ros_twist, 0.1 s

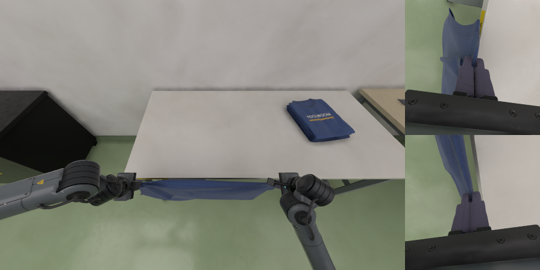R 406 -327 919, 35 0 -94, 94 0 35, 4. L 406 288 919, 35 0 -94, 94 0 35, 6. Base. Head 0 54. Camera 233 0 1530, 58 0 -81, 0 -100 0

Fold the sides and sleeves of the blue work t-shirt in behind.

right_twist: {linear: {x: -0.003, y: 0.002, z: -0.034}, angular: {x: 0.00, y: 0.00, z: 0.00}}
right_gripper: {position: 0.001}
left_twist: {linear: {x: 0.009, y: 0.000, z: -0.028}, angular: {x: 0.00, y: 0.00, z: 0.00}}
left_gripper: {position: 0.007}
cmd_vel: {linear: {x: 0.000, y: 0.000}, angular: {z: 0.00}}
head: {pan: 0.00, tilt: 0.00}
